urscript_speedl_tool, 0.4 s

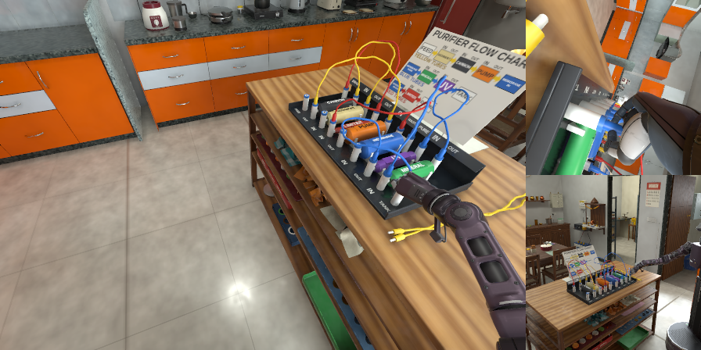R 410 514 470, 41 44 80, -87 -7 48, 2, tips 12 28 90, 15 48 92, 6 38 52, -8 36 47, -18 35 43. Base. Head 10 46. Camera 608, 0 72 70, 100 0 0

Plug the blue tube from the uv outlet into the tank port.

speedl(in_tool([-0.011, 0.006, -0.007, 0.00, 0.00, 0.00]), a=5)
rq_move(255)
set_thumb([0.000, 0.000, 0.000])
set_index([0.000, 0.000, 0.000])
set_middle([0.000, 0.000, 0.000])
set_ring([0.000, 0.000, 0.000])
set_little([0.000, 0.000, 0.000])
set_base([0.000, 0.000, 0.000])
set_head([0.00, 0.00])
